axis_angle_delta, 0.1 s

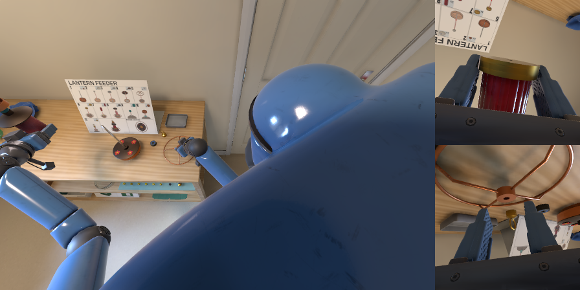R 477 -196 919, 68 3 -73, -5 100 0, 42. L 800 174 1128, 85 -36 -38, 38 92 0, 65. Base. Camera 77 -49 1584, 34 -37 -86, -73 -68 0

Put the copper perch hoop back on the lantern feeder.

right position: 0.8 0.0 -0.8
left position: -0.1 0.0 0.1; rotation: -0.21 -0.98 0.00 0.1; gripper: 5.4
base: 0.0 0.0 0.0
